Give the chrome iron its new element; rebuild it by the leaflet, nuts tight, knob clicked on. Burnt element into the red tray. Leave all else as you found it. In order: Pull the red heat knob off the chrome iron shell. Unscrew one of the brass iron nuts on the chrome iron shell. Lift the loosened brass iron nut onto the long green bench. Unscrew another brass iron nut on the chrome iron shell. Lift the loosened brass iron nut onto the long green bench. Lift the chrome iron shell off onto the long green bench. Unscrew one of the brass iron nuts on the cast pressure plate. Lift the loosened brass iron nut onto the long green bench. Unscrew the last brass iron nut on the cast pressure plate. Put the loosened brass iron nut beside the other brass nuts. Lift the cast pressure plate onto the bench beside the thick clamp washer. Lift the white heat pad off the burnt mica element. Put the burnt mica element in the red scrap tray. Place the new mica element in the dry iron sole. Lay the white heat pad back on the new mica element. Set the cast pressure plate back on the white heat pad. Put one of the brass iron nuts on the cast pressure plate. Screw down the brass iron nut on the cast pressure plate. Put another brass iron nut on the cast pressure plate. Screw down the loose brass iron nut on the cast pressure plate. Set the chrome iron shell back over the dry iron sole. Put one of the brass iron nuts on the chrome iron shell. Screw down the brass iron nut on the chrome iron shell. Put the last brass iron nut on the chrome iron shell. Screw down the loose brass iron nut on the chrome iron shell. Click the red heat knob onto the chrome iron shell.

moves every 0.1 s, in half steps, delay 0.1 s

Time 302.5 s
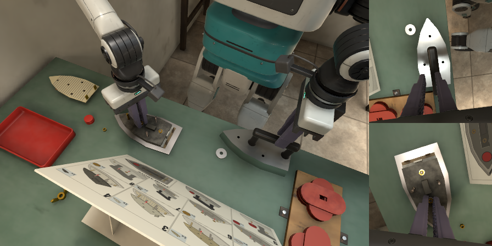C558 R473636334500600500426500433009e434543394 L563615312500600500539500592021e637547298

R498500498500388500497e500504500
R500500498500392500506
R500500498500432502500
hold
hold
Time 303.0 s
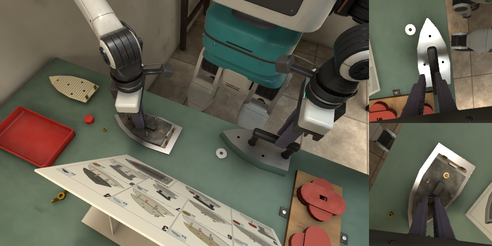C558 R472636334500600500502500400015e434544394 L563615312500600500539500592021e637547298

hold
hold
hold
R500500502500548500500
R500500502500598498500
R500500502500616498500e500490502
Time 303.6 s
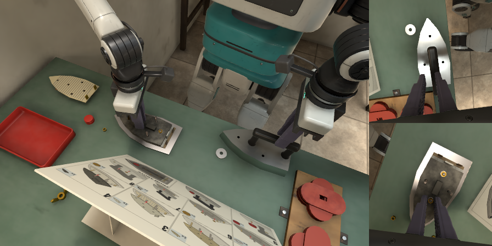C558 R472636334500600500478500402015e434544394 L563615312500600500539500592021e637547298

R500500502500608500492
R500500502500568500500
hold
hold
R500500500500492500500
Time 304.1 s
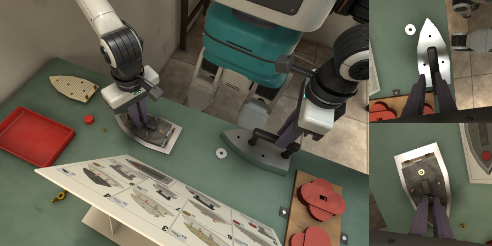C558 R473636334500600499424500435010e434543394 L563615312500600500539500592021e637547298

R500500498500450500500
R498500498500406500496
R500500498500388500500e502502498
R500500498500392502510
R500500500500432502506
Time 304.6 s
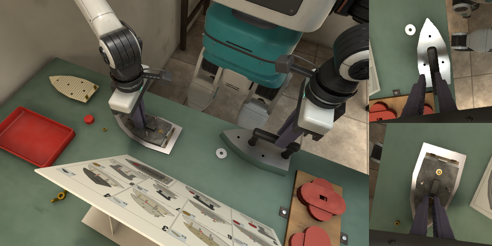C558 R472636334501600500483500401009e434544394 L563615312500600500539500592021e637547298

R500500500500486500500
R500500500500546500500
R500500500500592500500
R500500502500612500500
R500500502500608500492e502490500
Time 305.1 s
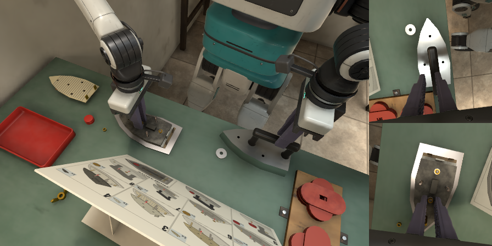C558 R472636334500600500457500409016e434544394 L563615312500600500539500592021e637547298

R500500502500568500500
R500500500500524500500
hold
R500500500500492500500
R500500498500450500490
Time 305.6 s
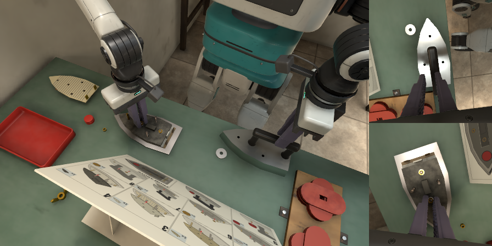C558 R473636334500600500425500434011e434543394 L563615312500600500539500592021e637547298

R500500498500406500500
R500500498498388500500e498502502
R500500498498392500510
R500500498500434500505
R500500500502486500500
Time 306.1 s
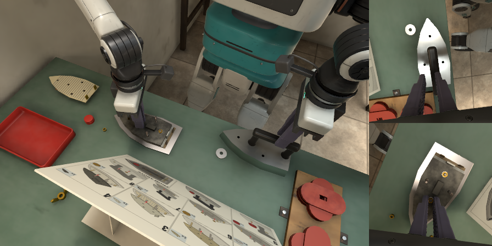C558 R472636334500600499499499400010e434544394 L563615312500600500539500592021e637547298

R500500502500546500500
R500500502500592500500
R500500502500612500500e502490500
R500500502500608500492
R500500502500568500500
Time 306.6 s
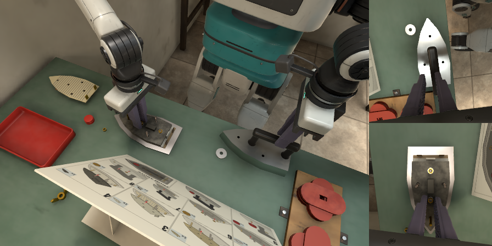C558 R472636334500600500439500421010e434544394 L563615312500600500539500592021e637547298

R500500500
R500500500500504500500
R500500498500492500497
R500500498500450500497
R500500498500406500497
